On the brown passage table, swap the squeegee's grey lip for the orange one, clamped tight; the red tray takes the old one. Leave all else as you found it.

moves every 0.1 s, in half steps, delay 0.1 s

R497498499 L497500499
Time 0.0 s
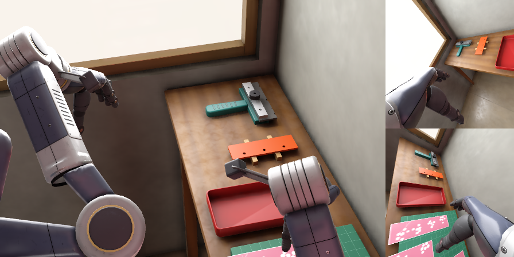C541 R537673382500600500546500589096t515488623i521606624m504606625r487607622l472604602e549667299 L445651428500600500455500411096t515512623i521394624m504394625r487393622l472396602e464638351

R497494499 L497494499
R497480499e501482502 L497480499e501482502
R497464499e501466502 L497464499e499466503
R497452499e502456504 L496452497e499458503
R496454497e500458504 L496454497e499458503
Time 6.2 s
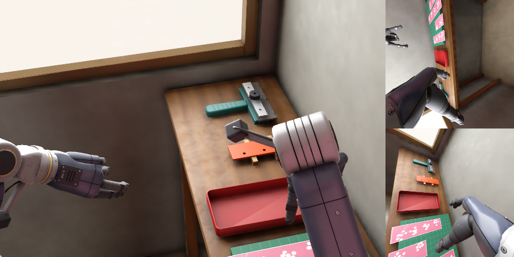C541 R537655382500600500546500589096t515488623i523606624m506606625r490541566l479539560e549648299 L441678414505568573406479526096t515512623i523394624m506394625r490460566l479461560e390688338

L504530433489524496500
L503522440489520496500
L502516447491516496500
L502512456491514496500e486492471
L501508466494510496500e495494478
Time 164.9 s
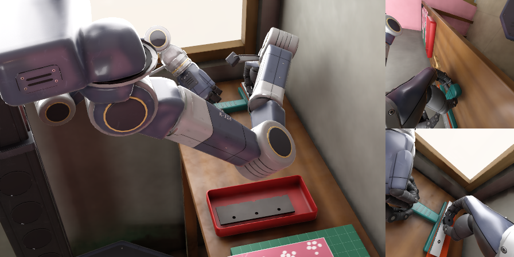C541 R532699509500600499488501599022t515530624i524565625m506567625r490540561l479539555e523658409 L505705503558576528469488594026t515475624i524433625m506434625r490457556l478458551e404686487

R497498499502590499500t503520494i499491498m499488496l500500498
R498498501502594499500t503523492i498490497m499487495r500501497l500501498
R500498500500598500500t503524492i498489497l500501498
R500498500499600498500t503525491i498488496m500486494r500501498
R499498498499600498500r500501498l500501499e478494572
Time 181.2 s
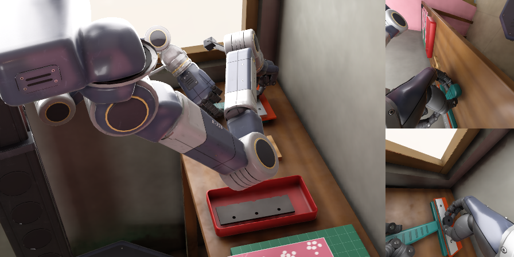C541 R532699509499600499555501584021t515529624i525564625m505565625r491540560l479540554e516666412 L505705503558576528470488595026t516475624i524433625m506434625r490457556l478458551e404686487

R500498500499602498500i497487496r499501498l500501499
R499498498499600498500e474476587
R499498498499600498500
R499498498497600499500t503521493i498488496m501490496r500502499l500501499
R499498498498596501500t502518495i498490497m501492497
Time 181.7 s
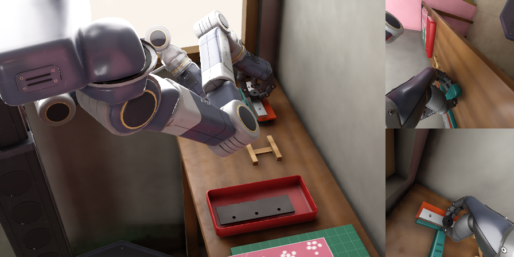C541 R532699509500600500600500493021t515529624i524565625m505564625r490541557l479541552e509661433 L505705503558576528470488595026t515475624i524434625m506434625r490457556l478458551e404686487

R499498498500592500500t503521493i498488496m500490496
R496496497499574498500t503525491i498486495m500488495
R496498497499536498500i498487496
hold
Rt503519494i498490497m499491497
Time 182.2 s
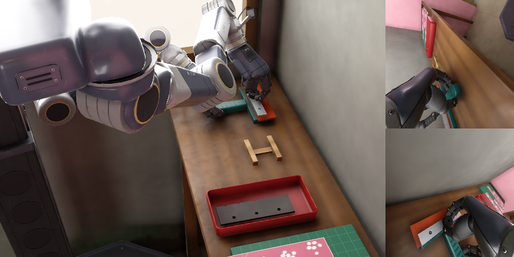C541 R532699509500600499571499430021t515528624i524565625m507564625r490543556l478542551e499650452 L505705503558576528470488595026t515475624i524434625m506434625r490457556l478458551e404686487

Rt502517495m499492497
hold
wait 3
R498496496
hold
hold
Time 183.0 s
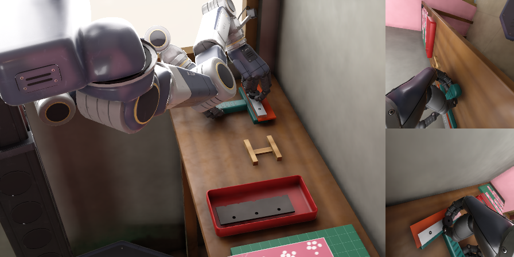C541 R532699509500600499571500430022t515528624i524565625m506565625r490543556l478542551e500650452 L505705503558576528470488595026t515475624i524434625m506434625r490457556l478458551e404686487

Rt502514496i499492498m500494498
R498496496500496500500t501505499i499497499m500498499
R498496496500492500500t500499500i500501500m500501500
R499498498500484500500t500498500i500502500m500502500
R499498498500452500500t499497500i500503500m500503500e528528457
R501498497501418502500t499496500i500504500m500504500
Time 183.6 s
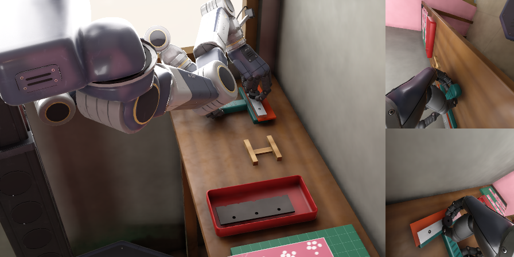C541 R532699509500600499576500435026t516526624i524567626m506566625r490543556l478542551e500652450 L505705503558576528470488595026t515475624i524434625m506434625r490457556l478458551e404686487

R500500496501404502500
R498500496500402500500m500503500
R496500497500400500500r500500503l500500502e535532410
R497498499501400502500r500499504l500499503
R499498498501402502500r500498507l501497504
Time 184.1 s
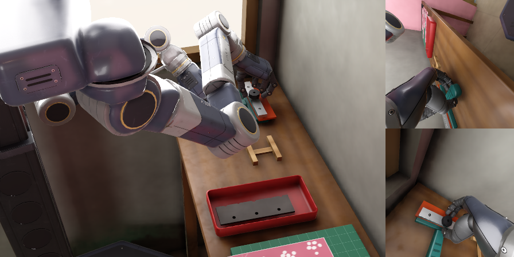C541 R532699509500600499598500518034t515522624i524571626m506571625r490543557l478542551e511663427 L505705503558576528469488595026t515475624i524434625m506434625r490457556l478458551e404686487

R499498498501402502500l501498505e525508425
R499498498501400502500r500500503l500500503
R499498498503400501500r500500502l500500503
R502498499503404501500r500500502e531474469
R502498499501410502500
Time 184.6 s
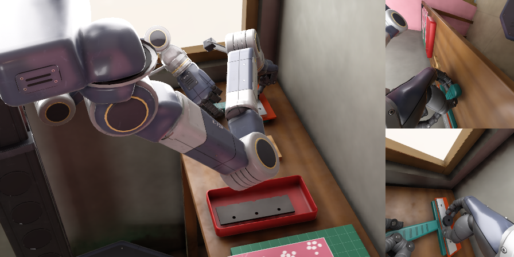C541 R531699509500600499542501591034t515522624i524571626m506571625r490541564l478540557e518665409 L505705503558576528469488595026t515475624i524434625m506434625r490457556l478458551e404686487

R502498499501410502500r500500501l500500501
R502498499501410502500
R501494502501434502500
R498494501501472502500
R497498499501494502500
